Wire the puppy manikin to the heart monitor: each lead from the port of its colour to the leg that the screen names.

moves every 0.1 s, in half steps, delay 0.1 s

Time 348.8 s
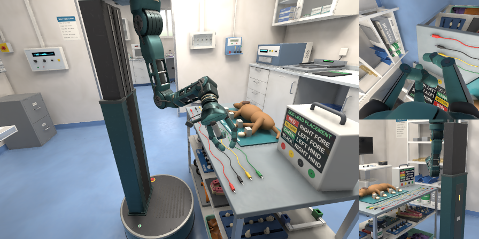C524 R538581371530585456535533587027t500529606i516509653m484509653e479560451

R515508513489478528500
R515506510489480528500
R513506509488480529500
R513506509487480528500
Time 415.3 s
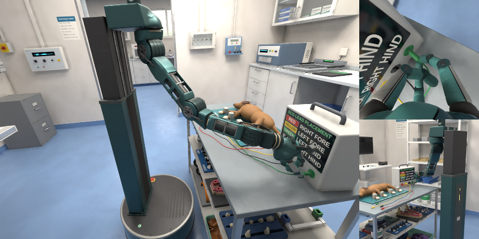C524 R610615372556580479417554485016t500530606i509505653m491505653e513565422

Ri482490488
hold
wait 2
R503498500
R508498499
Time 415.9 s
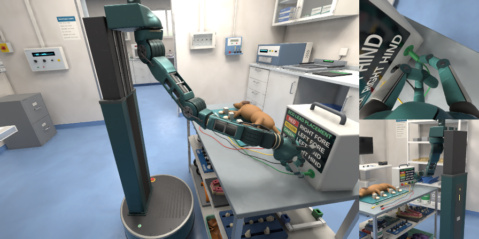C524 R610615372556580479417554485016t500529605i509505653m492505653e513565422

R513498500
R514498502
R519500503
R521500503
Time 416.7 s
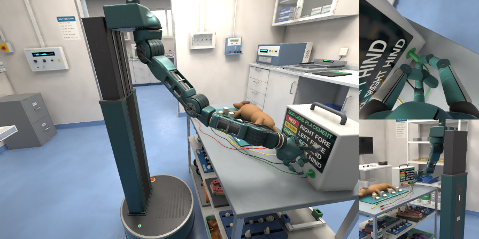C524 R613615371556580479417554486017t500530605i509505652m491505652e517560421

Ri490494495m512493495
Ri487492493m514492493
Ri484491491m516491491
Rt500500498i483490490m517490489
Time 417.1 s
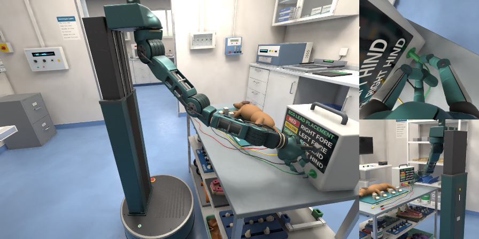C524 R614614371556580479417554485017t500529607i509505653m491505653e517560421

hold
hold
R499500504
R493500505
hold
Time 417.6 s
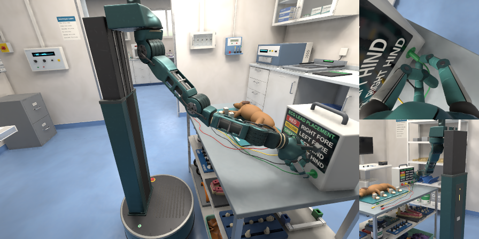C524 R614614371556580479417554485016t500530605i509505653m492505653e516561421

hold
hold
hold
hold
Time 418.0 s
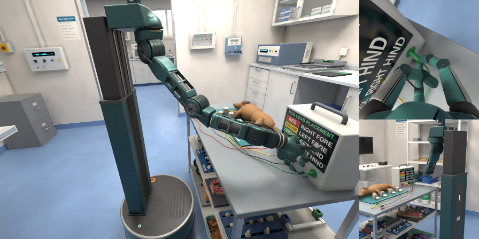C524 R613614372556580479417554485016t500529605i509505653m492505653e516562421

Ri508504500m491505500
Ri509505499
Ri509505499m491505499
Ri506504500m493504500
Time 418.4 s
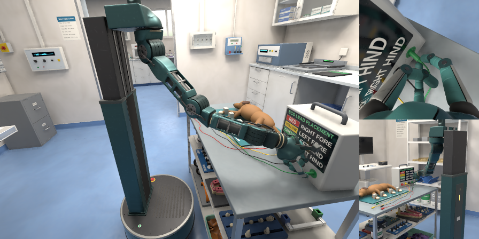C524 R613615372556580479417554485025t500530605i515508652m486508653e516562421

Rt500500501i501500501m499501500
Ri498499500m501499500
R500500500t500500502
Rt500500501m502499500
hold
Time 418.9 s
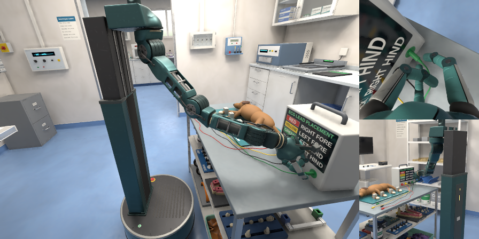C524 R613614372556580479417554485027t500530606i516509652m484509652e516562421

hold
R493496499504504498500
R484494497512508495500
R477496496521514491500
R474498494525518490500
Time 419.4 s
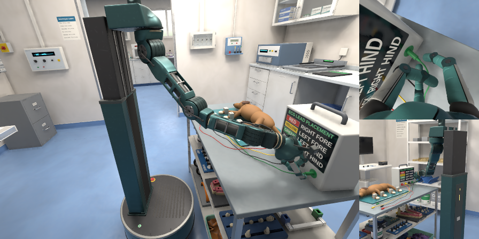C524 R610614371558580483419558496027t500530606i516509652m485509652e513565422

R477500493528520489500
R481498494530520486500
R485496495529520485500
R487494497527520484500
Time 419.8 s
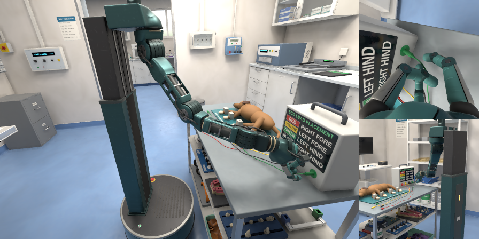C524 R606613370563577491426564521027t500530606i516509652m484509652e508569423

R490490497527520484500
R491490498527518484500
R496486499526518482500
R496484499527518481500
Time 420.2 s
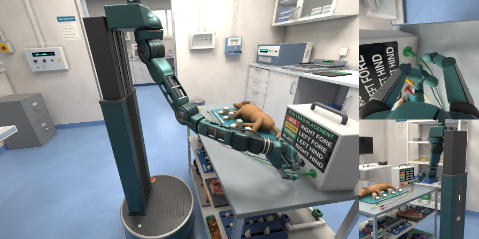C524 R604610370572569496439566544027t500530606i516509652m484509652e505572425

R497482497527516481500
R497482497525516480500
R497480497525518480500
R498480496527516481500
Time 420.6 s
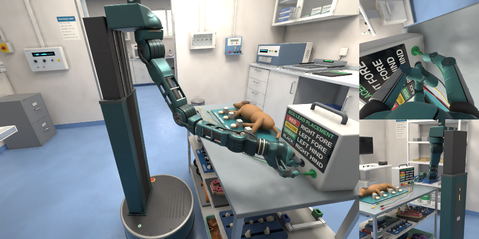C524 R604606369582558499456563565027t500530606i516509652m484509652e502574427

R500476494525514480500
R498476496527516478500
R498476496527516478500
R500474494525514480500
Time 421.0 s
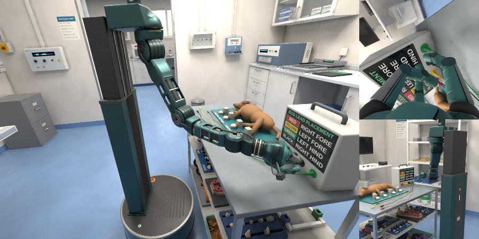C524 R604600368590544500474553581027t500530606i516509652m484509652e500576428

R498474493525514480500
R498474493527514478500
R498472493527514478500
R498472493525514477500
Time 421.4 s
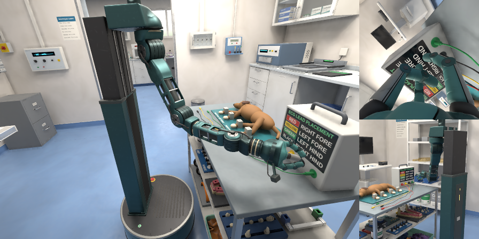C524 R604594367596528497491539592027t500530606i516509652m484509652e499577430

R497472492525514477500
R495474490527512478500
R495476490527512478500
R495474490527512478500
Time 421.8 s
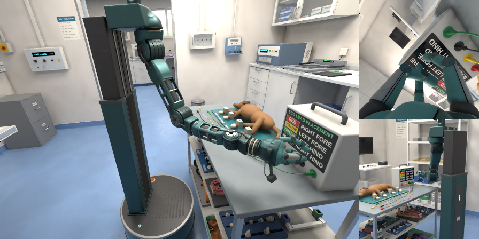C524 R603588364599512492506520598027t500530606i516509652m484509652e499578431

R494474492526512475500
R492476491528512477500
R492476488527512478500
R492478488525512477500
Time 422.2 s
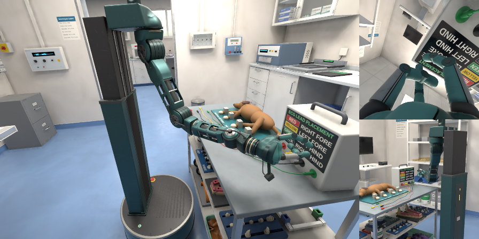C524 R601582362599497484516497599027t500530606i516509652m484509652e498578432

R491480489526512475500
R491480489528510477500
R491482489527510478500
R491486489527510478500
